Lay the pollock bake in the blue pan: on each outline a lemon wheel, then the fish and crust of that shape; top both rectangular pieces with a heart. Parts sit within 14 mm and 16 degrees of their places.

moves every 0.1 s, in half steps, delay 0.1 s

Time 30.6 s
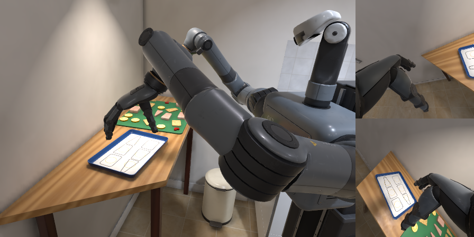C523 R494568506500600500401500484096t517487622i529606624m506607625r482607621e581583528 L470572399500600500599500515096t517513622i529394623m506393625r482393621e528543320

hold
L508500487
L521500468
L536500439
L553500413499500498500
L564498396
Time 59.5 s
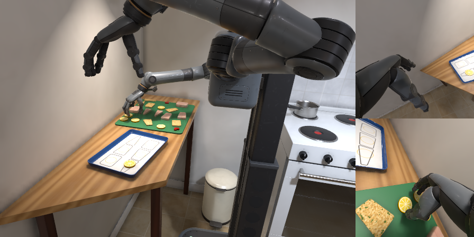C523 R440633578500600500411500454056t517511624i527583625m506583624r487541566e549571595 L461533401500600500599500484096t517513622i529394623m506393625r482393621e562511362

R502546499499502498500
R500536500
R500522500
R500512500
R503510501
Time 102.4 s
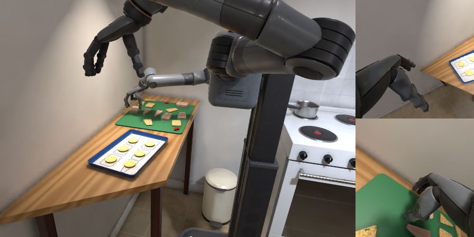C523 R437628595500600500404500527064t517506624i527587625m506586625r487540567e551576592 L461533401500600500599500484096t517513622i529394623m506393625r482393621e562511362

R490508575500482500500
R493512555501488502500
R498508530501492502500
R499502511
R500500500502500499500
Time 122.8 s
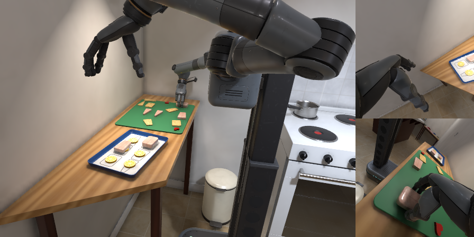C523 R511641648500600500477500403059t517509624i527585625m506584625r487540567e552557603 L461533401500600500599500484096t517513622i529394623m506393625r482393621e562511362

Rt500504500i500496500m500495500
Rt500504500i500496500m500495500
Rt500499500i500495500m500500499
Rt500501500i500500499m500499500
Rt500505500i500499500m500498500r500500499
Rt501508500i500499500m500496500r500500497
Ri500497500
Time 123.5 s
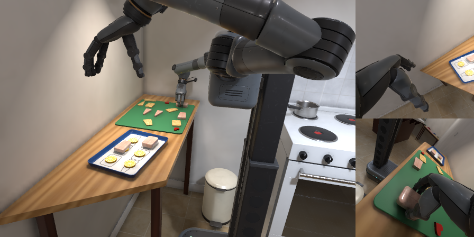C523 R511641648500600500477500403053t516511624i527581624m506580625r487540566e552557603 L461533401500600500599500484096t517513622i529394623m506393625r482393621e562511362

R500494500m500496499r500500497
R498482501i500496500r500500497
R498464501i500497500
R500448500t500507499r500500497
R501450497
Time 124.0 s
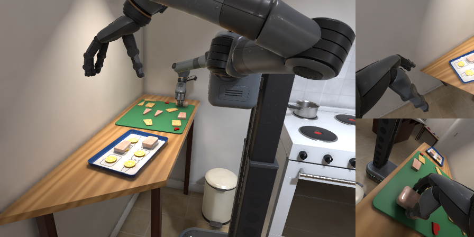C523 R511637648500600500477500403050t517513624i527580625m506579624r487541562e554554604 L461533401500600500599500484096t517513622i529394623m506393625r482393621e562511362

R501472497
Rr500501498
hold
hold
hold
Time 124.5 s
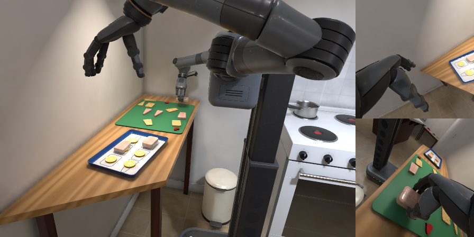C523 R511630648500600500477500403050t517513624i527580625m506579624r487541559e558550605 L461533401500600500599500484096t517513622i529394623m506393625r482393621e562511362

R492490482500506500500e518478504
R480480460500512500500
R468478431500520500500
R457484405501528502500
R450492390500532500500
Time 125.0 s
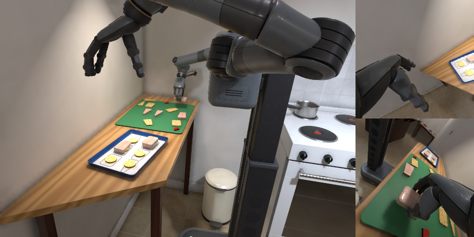C523 R507628640500600501469501405050t517513624i527580625m506579624r487542558e565543606 L461533401500600500599500484096t517513622i529394623m506393625r482393621e562511361

R445496381498534501500e522436501
R443498382499534503500e504438501
R442498378499534503500e494442500
R442498378499534503500e483450499
R444498384499534503500
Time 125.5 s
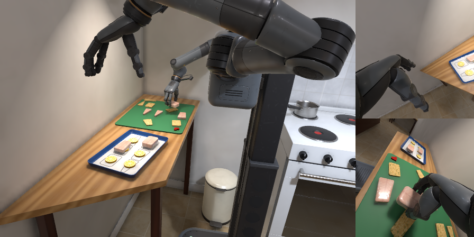C523 R493627609500600501442501419050t517513623i527580625m506579624r487542558e570526606 L461533401500600500599500484096t517513622i529394623m506393625r482393621e562511362

R450500395500530500500
R453498406500528500500
R457498417499524503500
R462498426499520503500
R469498432499516503500
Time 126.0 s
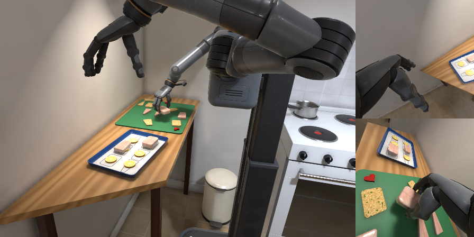C523 R481627582502600501422502437050t517513623i527580625m506579624r487542558e564520606 L461533401500600500599500484096t517513622i529394623m506393625r482393621e562511362

R471498434499516503500
R470498430499518503500e533598497
R459500410499526503500e534652482
R448500395501532502500
R440496385501534502500
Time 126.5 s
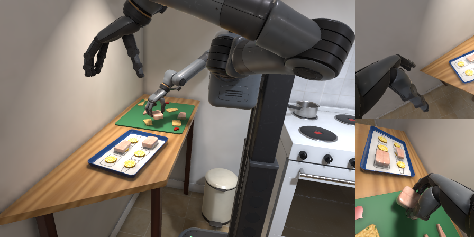C523 R472628563501600500412501453050t517513623i527580625m506579624r487542558e569543605 L461533401500600500599500484096t517513622i529394623m506393625r482393621e562511362

R441498381500534500500
R443498380500534500500
R442500378503534501500
R445498379503534501500
R445498379500532500500
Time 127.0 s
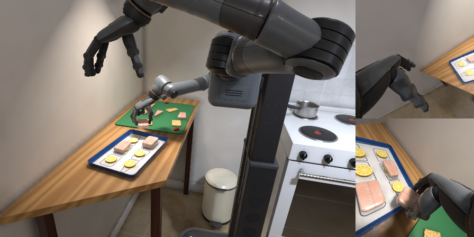C523 R457627531501600500401501483050t517513623i527580625m506579624r487542558e556583586 L461533401500600500599500484096t517513622i529394623m506393625r482393621e562511362

R445498379500532500500e407556394
R445500379500534500500e408538390
R445500379501534502500e414524383
R447502381500532500500e415506387
R451510386500530500500e408484409
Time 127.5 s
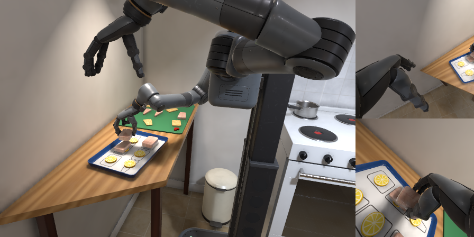C523 R442627500500600500401500515050t517513623i527580625m506579624r487542558e532597556 L461533401500600500599500484096t517513622i529394623m506393625r482393621e562511362

R458520400500528500500e419474422
R467532427498522501500e449480431
R476542449498514501500
R490544476
R498536494
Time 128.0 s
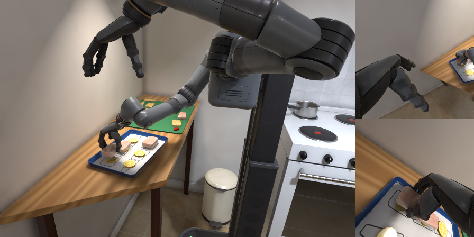C523 R431634476501600501407500537050t517513623i527580625m506579624r487542558e515592535 L461533401500600500599500484096t517513622i529394623m506393625r482393621e562511362

R503526503
R501514502
hold
R500500500
hold
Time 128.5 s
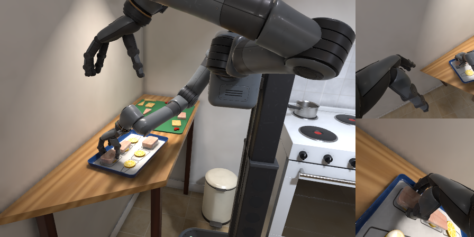C523 R431640475500600500407500537050t517513623i527580625m506579624r487542558e515592533 L461533401500600500599500484096t517513622i529394623m506393625r482393621e562511362

R501498502500502500500
hold
R500500500
hold
Rt500504500i500498500m500497500
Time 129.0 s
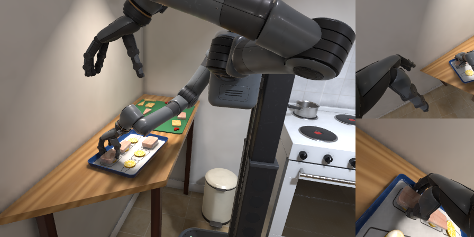C523 R431640475500600500408500538050t517513623i527580625m506579624r487542558e515593533 L461533401500600500599500484096t517513622i529394623m506393625r482393621e562511362

R502498499t500501500i500499500m500499500
R500496500t500499500i500501500m500501500
R500496500t500499500i500502500m500502500
R500494500t500498500i500503500m500502500
Rt500498500i500503500m500503500
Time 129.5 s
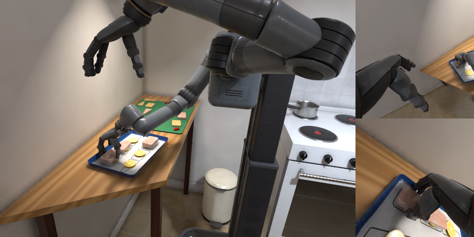C523 R431639475500600500408500538054t516511624i527581625m506581625r487542558e515593533 L461533401500600500599500484096t517513622i529394623m506393625r482393621e562511362

R501490502t500496500i500504500m500505500r500499502
R501472502r500499505
R500456500r500499506
R498454501r500500505
R498462501r500500504
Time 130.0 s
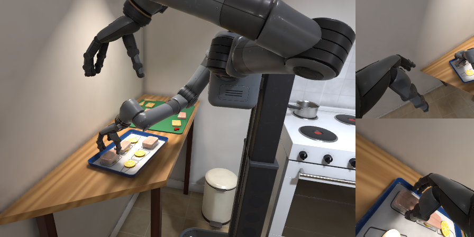C523 R431632475500600500408500538062t516507624i527586625m506586625r487540563e515592534 L461533401500600500599500484096t517513622i529394623m506393625r482393621e562511362

R500478500
hold
hold
R503498522t501501500m500499500e502500525
R508494548500498500500t501507500i499494500m500493500e501500554
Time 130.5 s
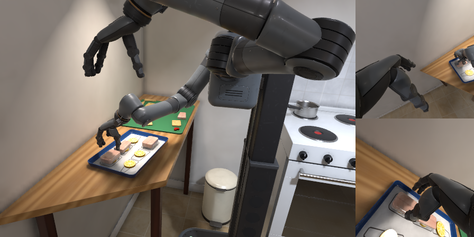C523 R431628475500600500407500538062t516507624i527586625m506586625r487540566e514592533 L461533401500600500599500484096t517513622i529394623m506393625r482393621e562511362

R514494580t500512500i499489500m500488500e511500583
R517496602500498500500t500512500i499489500m500489500e535508585
R519498618500496500500t500503500i500499500m500499500e553510583
R521500624t500506499i500498499m500497499r500500497e559504586
R521500624500498500500t500502500i500498500m500498500r500500501
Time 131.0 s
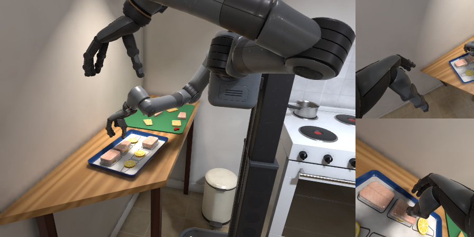C523 R435627500500600500407500536042t517518624i526577625m506576625r487540566e521593553 L461533401500600500599500484096t517513622i529394623m506393625r482393621e562511362

R521500624500496500500t500501500m500497500r500500501
R519500626t500504500i500495500m500496500r500500499
R519500626502498499500t500500501i500499500m500499500r500500501e560472577
R521500626502498499500t500499500m500501500r500500501e559464575
R521500624500496500500t500498500m500502500e561460568
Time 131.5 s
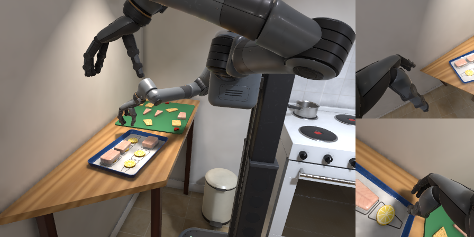C523 R440627534500600500406500533034t517521624i526572625m506572624r487540566e538589575 L461533401500600500599500484096t517513622i529394623m506393625r482393621e562511362

R521502624e563456561
R521500624500498500500
R521500626500498500500
R521500626500498500500
R521500626502498499500
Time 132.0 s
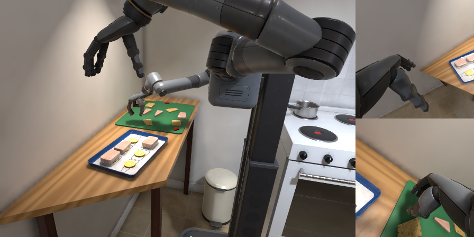C523 R445627564500600500405500530037t517520624i526573625m506573624r487540567e554577591 L461533401500600500599500484096t517513622i529394623m506393625r482393621e562511362

R521500624502496499500
R520502622e530440534
R519502618501498502500
R518504604
R516508590500498500500
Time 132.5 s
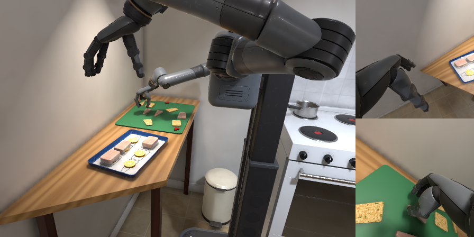C523 R451628600500600500404500527037t517520624i526573625m506574624r487540567e564562600 L461533401500600500599500484096t517513622i529394623m506393625r482393621e562511362

R512516568
R508520548
R505516526
hold
hold
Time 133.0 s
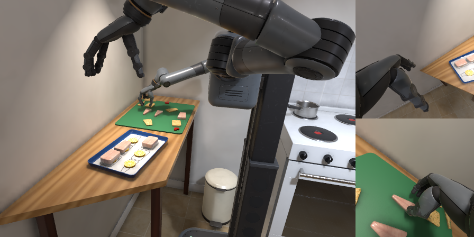C523 R454631613500600500404500526037t517520624i526573625m506574624r487540567e564558602 L461533401500600500599500484096t517513622i529394623m506393625r482393621e562511362

hold
R500520500
R501542502
R501546502
R502534499
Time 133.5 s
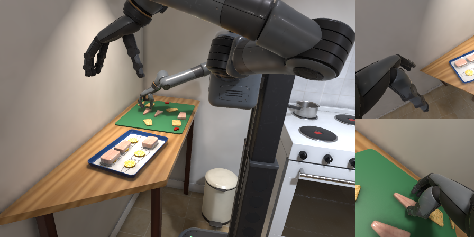C523 R454637613500600500404500526037t517520624i526573625m506574624r487540567e564561601 L461533401500600500599500484096t517513622i529394623m506393625r482393621e562511362

R501522497
R500512500
R500506500
hold
hold
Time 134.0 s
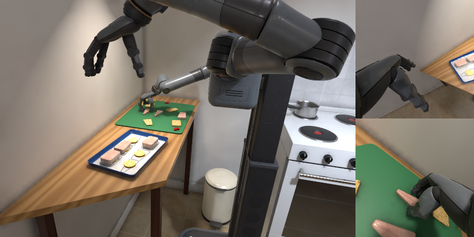C523 R454641613500600500404500526037t517520624i526573625m506574624r487540567e563564599 L461533401500600500599500484096t517513622i529394623m506393625r482393621e562511362

hold
Rt500505500i499494500m500495500
hold
Rt500505500i499494500m500495500
Rt500501500i499494500m500498500
Rt500499500i499494500m500501500
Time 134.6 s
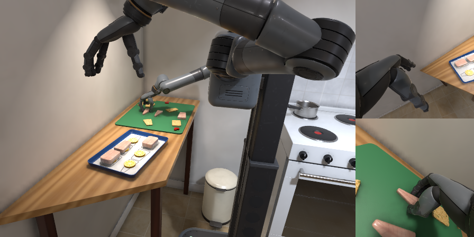C523 R454641613500600500404500526028t517524624i525567625m506569625r487540567e563564599 L461533401500600500599500484096t517513622i529394623m506393625r482393621e562511361

Rt500502500i500499500m500499500
Rt501508499i500499499m500497499r500500498
Rt501510498i500499499m500496499r500500497
R500494500i500496499m500496499
R500482500r500500497
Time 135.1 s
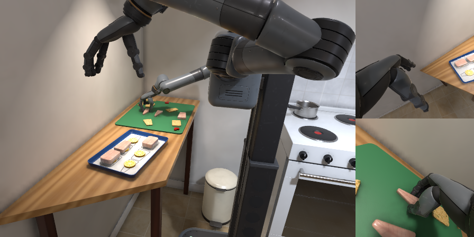C523 R454641613500600500404500526026t517525624i525566625m506569625r487540565e563564599 L461533401500600500599500484096t517513622i529394623m506393625r482393621e562511361

R500464500i500495499m500495499r500500497
R500448500r500500497
R500452500
R499476498t500507499m500496499r500500497
hold
